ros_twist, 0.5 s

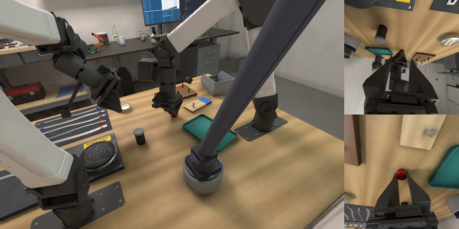R 280 -60 17, -6 10 -99, -85 -53 0, 24. L 282 141 115, -6 -67 -74, 99 -10 1, 46. Camera -192 159 385, 74 -33 -59, -45 -89 -6

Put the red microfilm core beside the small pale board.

right_twist: {linear: {x: 0.000, y: 0.000, z: -0.001}, angular: {x: 0.00, y: 0.00, z: 0.00}}
right_gripper: {position: 0.042}
left_twist: {linear: {x: 0.000, y: 0.000, z: 0.000}, angular: {x: 0.00, y: 0.00, z: 0.00}}
left_gripper: {position: 0.046}
